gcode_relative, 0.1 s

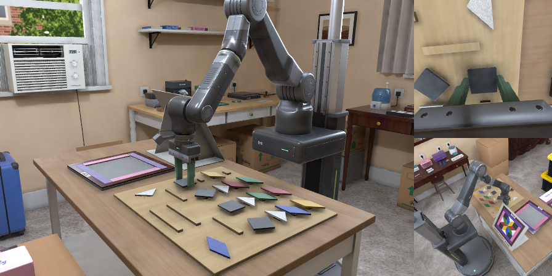R 604 23 29, -1 0 -100, 1 -100 0, 54. Base. Camera 1174 888 428, -59 -77 -25, -80 60 0

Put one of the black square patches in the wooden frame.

G91 G1 X0.5 Y-2.8 Z8.3 A0.0 B0.0 C0.0 S49.6
